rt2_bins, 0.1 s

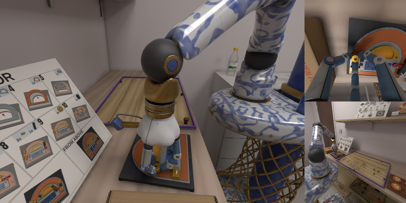R 455 386 44, 2 0 -100, -50 -87 -1, 16, tips 0 -17 147, 16 7 147, -13 7 146. Base. Camera 451 669 348, 5 -90 -42, -100 -6 1

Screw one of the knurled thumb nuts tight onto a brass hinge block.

0 128 128 128 129 128 122 223 128 128 128 129 129 128 128 129 128 128 128 128
